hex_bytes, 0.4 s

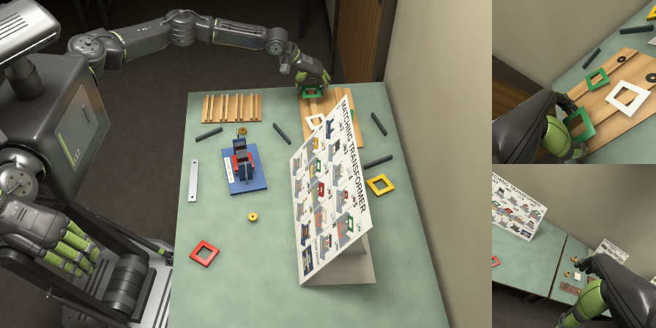R -353 734 443, 0 100 0, 98 0 -19, 96, tips 15 -12 123, 21 106 124, 4 106 125, -13 107 122, -28 104 102. L 141 1179 1290, 2 100 0, -100 2 0, 57, tips 15 -10 125, 23 -83 126, 7 -82 125, -10 -41 60, -21 -41 55. Base. Camera 1234, -5 77 64, 100 6 0

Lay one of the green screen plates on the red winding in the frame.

8028038008008008000008008008008008008008008008008008008008008008009318B965A7D87D37C78EF800800800800800800800800800800800800800800800800800800
